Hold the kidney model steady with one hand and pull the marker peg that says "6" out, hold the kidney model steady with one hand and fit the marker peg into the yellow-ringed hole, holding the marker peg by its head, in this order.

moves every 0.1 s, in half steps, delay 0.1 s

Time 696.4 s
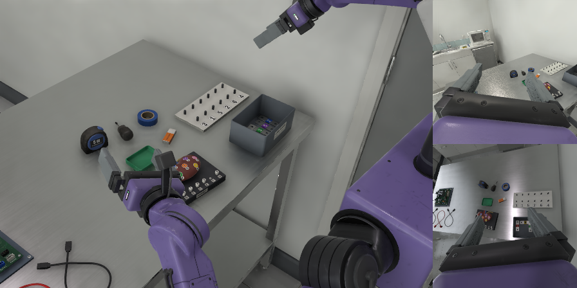C540 R542653545434573517538514591094e661614521 L474655429453507588585532543094e535695318

hold
Re498494495
Re497484486
R500500500500500500478e496474479 L500500500500500500460
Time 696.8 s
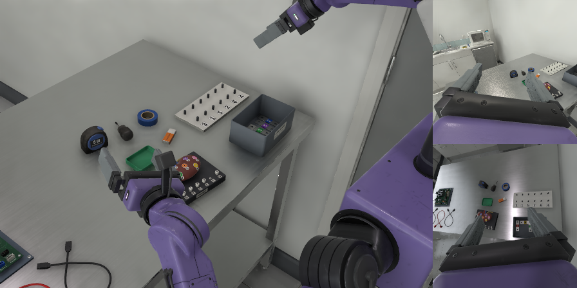C540 R542653545434573517538514591094e661614521 L474655429453507588585532543094e535695318

R495506496506498502500e495478481 L501506507498500495460
R486516492514498504500e493488491 L501514518494498489460
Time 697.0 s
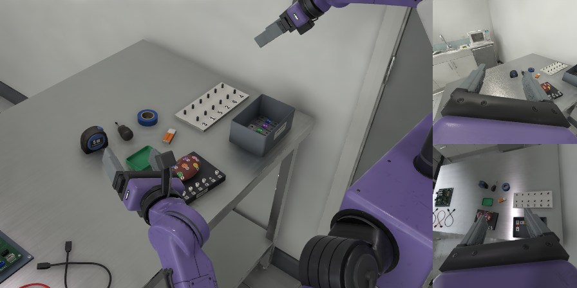C540 R542653545434573516538514591072e660613520 L474655429453507588585532543064e535695318

R468536482527492507500e484498502 L502532540486496477466
R448558474540484508500 L504550563478492465500
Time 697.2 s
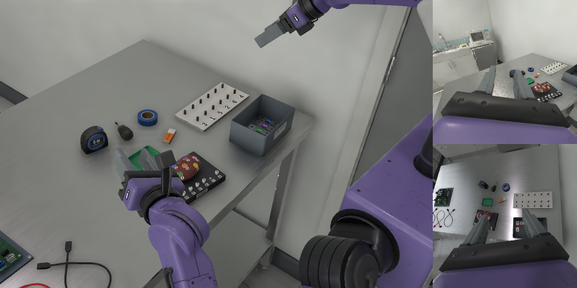C540 R541654545433572519537511592072e660611519 L474656430453510588585530543020e532693318

R430580461550472510500 L505572585471486451500
R418598452555460508500 L505590600467480440500
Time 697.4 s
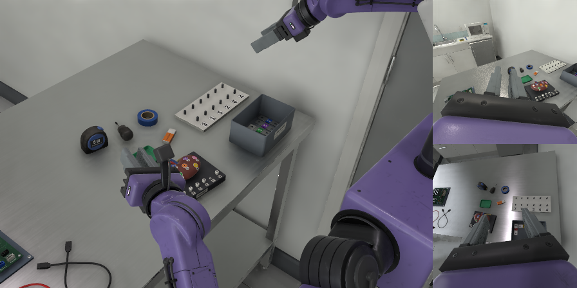C540 R538657544431569522535505593072e658611519 L474659433453516587587526542020e530690318

R413614443554446506500e402484491 L506602607462472436500
R414624437548434501500e398512515 L506608609459468433500
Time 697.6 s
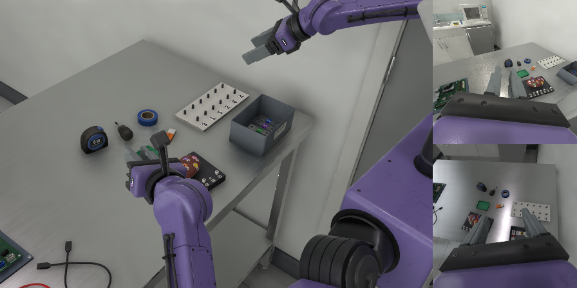C540 R532664541428564526528492596072e653609517 L475665441453530583588517544020e521680320

R418630437538426499500e399532528 L508608608458464434500
R424630439528422495500e375516497 L511606607461464438500
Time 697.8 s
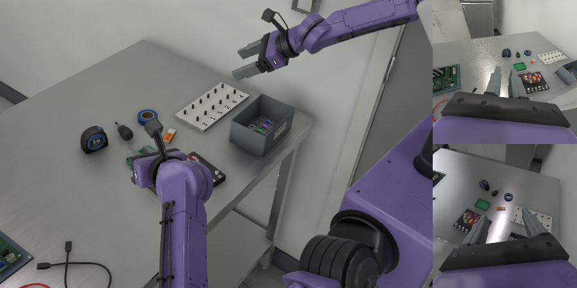C540 R525672536424560524513478597072e645608517 L475673449454546576587506549020e511663325

R430630440518420494500e347500456 L515604607463462439500
R435628438508416492500e332508441 L519606608466462438500
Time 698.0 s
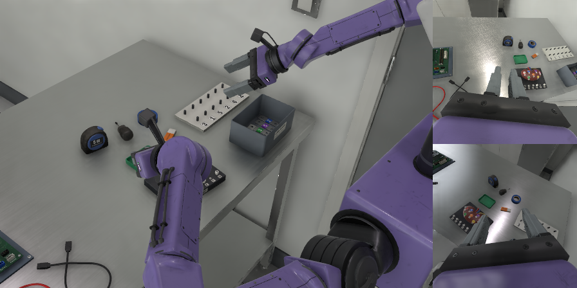C540 R519682532421560514494470595072e637610519 L475681457456561566582498557020e504643337

R441624435498414490500 L521606609469460435500
R449620437489412491500 L524606612472458434500
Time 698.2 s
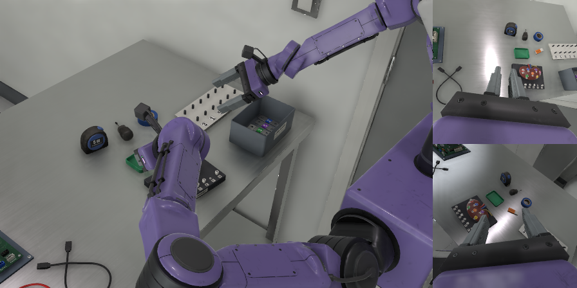C540 R513694526421561495469467589072e618611512 L476691466462576552573490568020e499630360

R462614442481416490500 L528602612476458435500
R472602449475424492500 L531592607479460441500
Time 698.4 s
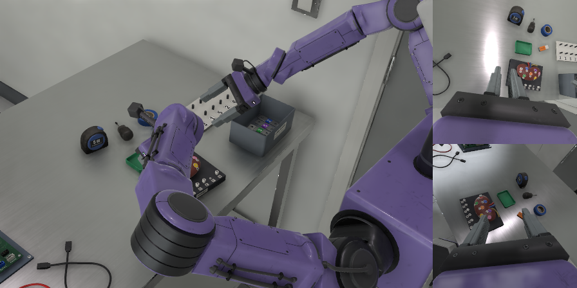C540 R509701522424563481454469583072e612613512 L477697472469584545565485574020e498629367

R480584455473434491500 L530580593483464447500
R486566461475446493500 L525566578488470456500
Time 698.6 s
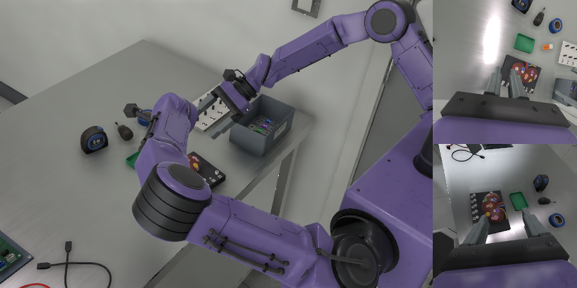C540 R506709519432563462436475573072e603622513 L479704481478591536554481582020e497631380

R492548468479458493500 L520552561492476464500
R496534479482470497500 L515540546495482472500
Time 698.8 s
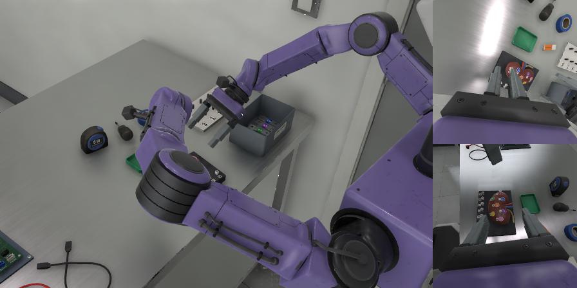C540 R505715515441561447425481563072e598631514 L481710487487594531544478587020e497635390

R497522486488480497500 L513526532497488481500
L508514517500492489500
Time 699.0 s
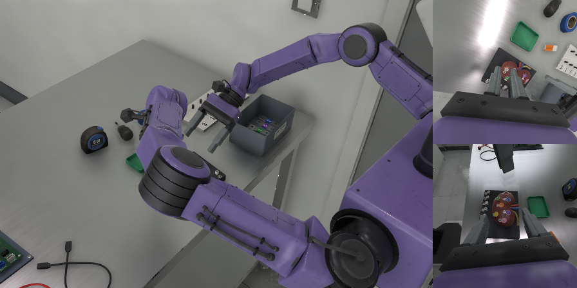C540 R504718513447559439419486557072e594638515 L482714491493596528537476590020e497638396

hold
hold
